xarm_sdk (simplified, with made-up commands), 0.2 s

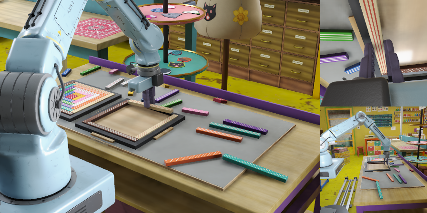R 612 134 762, 0 -6 -100, -100 0 0, 15. Base. Camera -446 -706 1352, 73 55 -41, 60 -80 -1
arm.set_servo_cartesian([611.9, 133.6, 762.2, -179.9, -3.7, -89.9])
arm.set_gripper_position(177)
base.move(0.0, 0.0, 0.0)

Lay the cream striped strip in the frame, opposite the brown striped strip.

arm.set_servo_cartesian([612.2, 134.5, 758.5, -179.9, -3.7, -90.4])
arm.set_gripper_position(0)
